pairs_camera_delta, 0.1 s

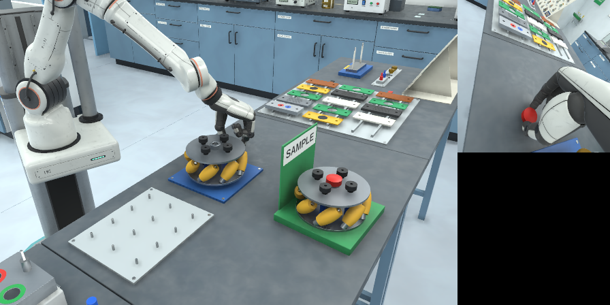R 22 -31 1295, 3 87 49, 93 -20 32, 16, tips 22 40 177, 22 93 178, 9 62 103, -14 57 92, -30 56 83. Camera 616, -2 -87 -48

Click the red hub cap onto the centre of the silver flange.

position x=-1 y=+1 z=+0 rotation rx=-0.2 ry=-0.3 rz=+0.3 grip=-16 thumb thumb_x=+1 thumb_y=+14 thumb_z=-4 index index_x=+2 index_y=-15 index_z=-5 middle middle_x=+0 middle_y=+0 middle_z=-5 ring ring_x=+0 ring_y=+0 ring_z=-4 little little_x=+1 little_y=+1 little_z=-4
